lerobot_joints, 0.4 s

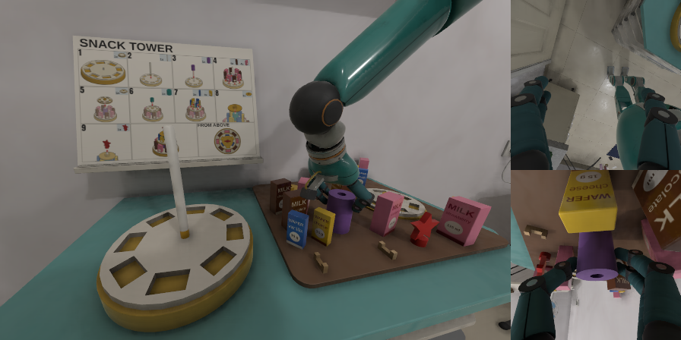R joints 108 76 -123 127 69 -83 72, 355 -405 79, 3 -57 -82, 100 7 -1, 47, tips 0 -32 145, 12 33 146, -12 32 146. L joints 93 103 -52 126 -60 101 -38, 312 325 322, 0 0 -100, 0 -100 0, 126, tips 0 75 145, 12 -74 147, -12 -74 147. Torso joints 469. Base. Head -35 18. Camera 184 -53 263, 78 -54 -31, -57 -82 0
{"right_j1.pos": 108.3, "right_j2.pos": 76.1, "right_j3.pos": -123.4, "right_j4.pos": 127.4, "right_j5.pos": 68.7, "right_j6.pos": -83.3, "right_j7.pos": 72.0, "right_grip.pos": 37, "right_thumb_x.pos": 0.0, "right_thumb_y.pos": -32.2, "right_thumb_z.pos": 145.2, "right_index_x.pos": 11.5, "right_index_y.pos": 32.6, "right_index_z.pos": 146.4, "right_middle_x.pos": -11.5, "right_middle_y.pos": 31.8, "right_middle_z.pos": 146.3, "left_j1.pos": 93.0, "left_j2.pos": 102.6, "left_j3.pos": -51.6, "left_j4.pos": 126.2, "left_j5.pos": -60.3, "left_j6.pos": 101.3, "left_j7.pos": -38.3, "left_grip.pos": 100, "left_thumb_x.pos": 0.0, "left_thumb_y.pos": 75.1, "left_thumb_z.pos": 145.4, "left_index_x.pos": 11.5, "left_index_y.pos": -74.1, "left_index_z.pos": 146.5, "left_middle_x.pos": -11.5, "left_middle_y.pos": -74.1, "left_middle_z.pos": 146.5, "t1.pos": 469.1, "forward.pos": 0.0, "left.pos": 0.0, "turn_left.pos": 0.0, "pan.pos": -34.8, "tilt.pos": 18.0}

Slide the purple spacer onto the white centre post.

{"right_j1.pos": 110.8, "right_j2.pos": 77.8, "right_j3.pos": -122.4, "right_j4.pos": 128.5, "right_j5.pos": 70.9, "right_j6.pos": -85.2, "right_j7.pos": 70.2, "right_grip.pos": 24, "right_thumb_x.pos": 0.0, "right_thumb_y.pos": -17.3, "right_thumb_z.pos": 141.7, "right_index_x.pos": 11.5, "right_index_y.pos": 18.7, "right_index_z.pos": 144.2, "right_middle_x.pos": -11.5, "right_middle_y.pos": 19.3, "right_middle_z.pos": 144.2, "left_j1.pos": 93.0, "left_j2.pos": 102.7, "left_j3.pos": -51.6, "left_j4.pos": 126.2, "left_j5.pos": -60.2, "left_j6.pos": 101.3, "left_j7.pos": -38.4, "left_grip.pos": 100, "left_thumb_x.pos": 0.0, "left_thumb_y.pos": 75.1, "left_thumb_z.pos": 145.4, "left_index_x.pos": 11.5, "left_index_y.pos": -74.1, "left_index_z.pos": 146.5, "left_middle_x.pos": -11.5, "left_middle_y.pos": -74.1, "left_middle_z.pos": 146.5, "t1.pos": 469.1, "forward.pos": -0.1, "left.pos": 0.0, "turn_left.pos": 0.0, "pan.pos": -34.7, "tilt.pos": 18.0}
